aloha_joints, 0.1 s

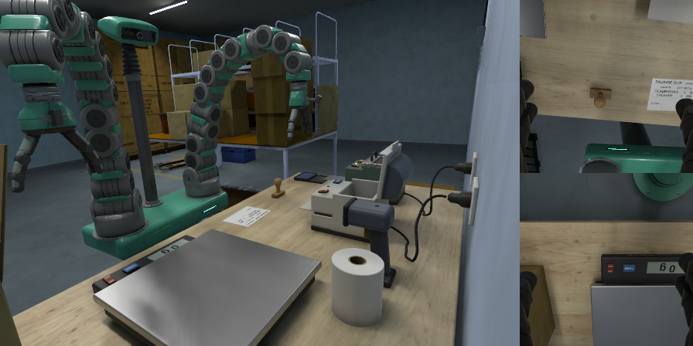R joints 44 0 -1 21 2 31 -134, 342 -486 261, 0 0 -100, 0 100 0, 126, tips 0 -75 146, 12 74 147, -12 74 147. L joints -2 6 1 15 -2 34 91, 559 214 261, 0 0 -100, 0 -100 0, 126, tips 0 75 145, 12 -74 147, -12 -74 147. Camera 1009 -758 398, -53 81 -25, 85 53 -5
[-0.033, 0.103, 0.020, 0.269, -0.038, 0.586, 1.585, 1.00, 0.000, 0.075, 0.145, 0.012, -0.074, 0.147, -0.012, -0.074, 0.147, 0.772, 0.004, -0.015, 0.373, 0.030, 0.547, -2.341, 1.00, 0.000, -0.075, 0.146, 0.012, 0.074, 0.147, -0.012, 0.074, 0.147]

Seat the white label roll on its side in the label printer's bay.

[-0.035, 0.102, 0.018, 0.270, -0.036, 0.582, 1.588, 0.94, 0.000, 0.065, 0.148, 0.012, -0.067, 0.149, -0.012, -0.067, 0.149, 0.755, 0.007, -0.016, 0.372, 0.041, 0.542, -2.332, 0.96, 0.000, -0.070, 0.146, 0.012, 0.069, 0.147, -0.012, 0.069, 0.147]
